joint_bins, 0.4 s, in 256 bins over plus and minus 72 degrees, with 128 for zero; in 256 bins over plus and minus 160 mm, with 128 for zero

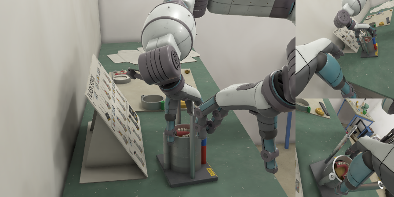R joints 125 -2 -107 78 123 -106 -150, 607 150 127, -2 2 -100, -70 -72 0, 105, tips 21 -3 153, 30 127 154, 5 119 155. L joints 82 99 -53 107 134 -60 -46, 551 501 262, 3 -23 -97, -66 73 -19, 119, tips 22 14 152, 30 -130 154, 6 -130 154. Torso joints 452. Base. Camera 734 1163 620, -3 -93 -36, -100 4 -4

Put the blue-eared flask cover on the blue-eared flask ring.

136 129 133 128 135 121 129 222 128 128 128 128 125 128 128 128 128 128 128 128 128 128 128 128 255 128 128 128 128 128 128 128 128 128 126 128 128 128
